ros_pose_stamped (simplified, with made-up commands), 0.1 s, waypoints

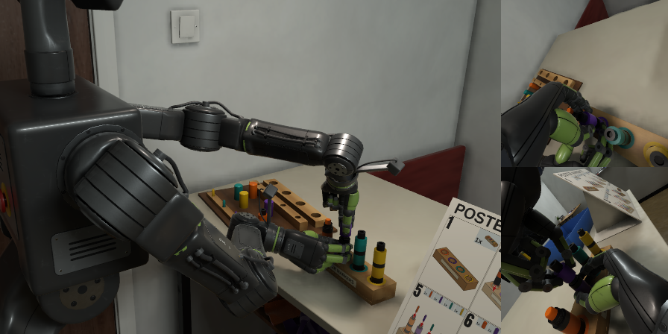R 591 -39 821, 96 -7 -27, -8 -100 0, 17, tips 15 31 124, 24 63 125, 6 63 125, -10 43 56, -22 41 51. L 598 -40 873, 1 -5 -100, -68 -73 3, 17, tips 15 -30 124, 24 -62 126, 6 -63 125, -11 -43 56, -22 -42 51. Base. Camera -164 -784 1405, 53 77 -36, 83 -56 2
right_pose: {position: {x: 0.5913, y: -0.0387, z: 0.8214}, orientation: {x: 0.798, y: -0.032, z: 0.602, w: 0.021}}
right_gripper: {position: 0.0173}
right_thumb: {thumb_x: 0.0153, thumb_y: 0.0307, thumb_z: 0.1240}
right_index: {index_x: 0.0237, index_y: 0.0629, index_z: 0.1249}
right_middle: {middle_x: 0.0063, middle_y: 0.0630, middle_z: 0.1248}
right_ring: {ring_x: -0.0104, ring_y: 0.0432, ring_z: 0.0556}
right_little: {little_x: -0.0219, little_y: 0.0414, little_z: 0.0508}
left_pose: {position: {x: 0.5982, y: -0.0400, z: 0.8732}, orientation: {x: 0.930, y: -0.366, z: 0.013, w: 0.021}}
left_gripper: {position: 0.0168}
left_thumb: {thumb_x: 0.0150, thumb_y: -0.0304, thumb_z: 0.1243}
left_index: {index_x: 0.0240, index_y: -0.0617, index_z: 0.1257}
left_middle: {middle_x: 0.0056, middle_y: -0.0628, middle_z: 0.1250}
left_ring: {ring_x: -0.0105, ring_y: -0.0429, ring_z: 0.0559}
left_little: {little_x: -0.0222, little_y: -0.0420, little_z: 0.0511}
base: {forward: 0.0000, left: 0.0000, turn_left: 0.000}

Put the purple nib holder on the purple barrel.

right_pose: {position: {x: 0.5906, y: -0.0381, z: 0.8211}, orientation: {x: 0.798, y: -0.031, z: 0.601, w: 0.020}}
right_gripper: {position: 0.0034}
right_thumb: {thumb_x: 0.0187, thumb_y: 0.0601, thumb_z: 0.1116}
right_index: {index_x: 0.0217, index_y: 0.0490, index_z: 0.1200}
right_middle: {middle_x: 0.0054, middle_y: 0.0490, middle_z: 0.1187}
right_ring: {ring_x: -0.0106, ring_y: 0.0435, ring_z: 0.0554}
right_little: {little_x: -0.0214, little_y: 0.0413, little_z: 0.0507}
left_pose: {position: {x: 0.5983, y: -0.0412, z: 0.8709}, orientation: {x: 0.930, y: -0.366, z: -0.003, w: -0.017}}
left_gripper: {position: 0.0019}
left_thumb: {thumb_x: 0.0168, thumb_y: -0.0483, thumb_z: 0.1184}
left_index: {index_x: 0.0220, index_y: -0.0508, index_z: 0.1220}
left_middle: {middle_x: 0.0061, middle_y: -0.0575, middle_z: 0.1224}
left_ring: {ring_x: -0.0107, ring_y: -0.0432, ring_z: 0.0556}
left_little: {little_x: -0.0215, little_y: -0.0411, little_z: 0.0508}
base: {forward: -0.0003, left: 0.0002, turn_left: 0.001}
